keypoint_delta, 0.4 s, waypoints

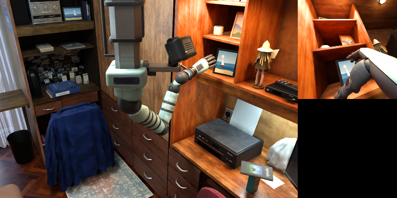R 357 481 1556, 46 21 86, 69 -69 -20, 96, tips 15 -12 123, 26 105 125, 5 106 126, -16 106 122, -40 102 103. Base. Camera 1146, 0 43 90, 100 0 0

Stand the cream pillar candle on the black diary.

R500406500500500501500500500t501500501i500500500m500500500r500500500l500499500 B500500500
